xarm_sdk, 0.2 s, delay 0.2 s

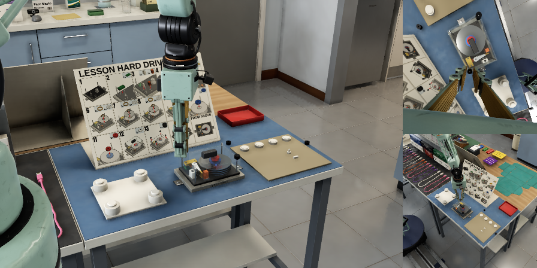R 702 232 82, 0 0 -100, -84 -54 0, 21. Base. Camera -110 -517 665, 69 57 -44, 64 -77 0
arm.set_servo_cartesian([702.2, 231.9, 81.6, 180.0, 0.1, -57.1])
arm.set_gripper_position(103)
base.move(0.0, 0.0, 0.0)

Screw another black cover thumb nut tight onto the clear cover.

arm.set_servo_cartesian([702.1, 231.8, 81.3, 180.0, 0.1, -57.5])
arm.set_gripper_position(45)
